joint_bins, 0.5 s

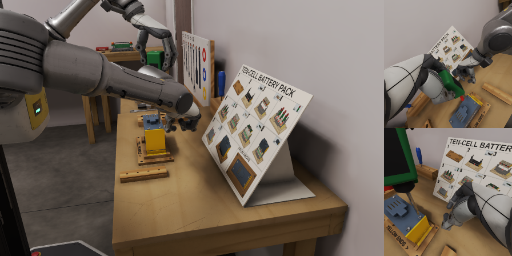R joints 91 87 -103 114 -67 21 -155, 545 -201 116, -13 49 -86, 97 26 0, 5, tips 17 35 122, 18 66 124, 7 46 80, -11 43 71. L joints 129 35 -89 95 -82 63 -113, 498 -146 294, -2 -2 -100, -91 41 1, 36, tips 14 -24 134, 25 -76 136, 7 -77 135, -11 -70 131. Torso joints 639. Base. Camera 419 -1038 448, 18 91 -36, 98 -21 -2

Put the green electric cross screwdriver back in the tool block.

128 128 128 128 128 128 128 12 128 128 128 128 128 128 128 128 128 128 128 128 116 148 117 115 128 127 106 52 129 128 128 128 128 128 128 128 128 128 128 128 128 128 128 128
